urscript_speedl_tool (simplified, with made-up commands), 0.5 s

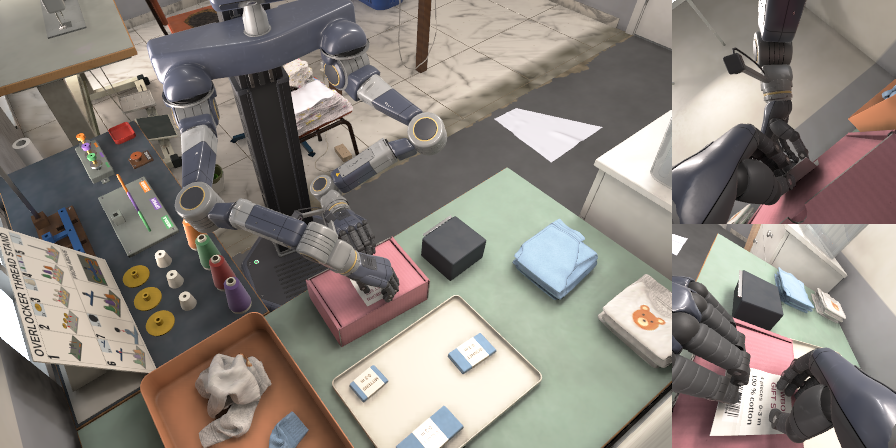R 12 978 644, 0 100 0, 100 0 9, 24, tips 14 27 124, 21 67 125, 4 66 125, -12 67 122, -27 69 109. L -24 967 711, 36 56 -74, -16 82 54, 0, tips 15 -41 124, 20 -53 125, 4 -51 126, -12 -47 122, -27 -49 109. Base. Camera 1077, -6 76 65, 100 8 0

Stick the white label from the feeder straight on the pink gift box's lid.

right: speedl(in_tool([0.000, 0.001, 0.007, 0.00, 0.00, 0.00]), a=5)
right: rq_move(191)
right: set_thumb([0.000, 0.000, 0.000])
right: set_index([0.000, 0.000, 0.000])
right: set_middle([0.000, 0.000, 0.000])
right: set_ring([0.000, 0.000, 0.000])
right: set_little([0.000, 0.000, 0.000])
left: speedl(in_tool([0.000, 0.000, 0.000, 0.00, 0.00, 0.00]), a=5)
left: rq_move(254)
left: set_thumb([0.000, 0.000, 0.000])
left: set_index([0.000, 0.000, 0.000])
left: set_middle([0.000, 0.000, 0.000])
left: set_ring([0.000, 0.000, 0.000])
left: set_little([0.000, 0.000, 0.000])
set_base([0.000, 0.000, 0.000])
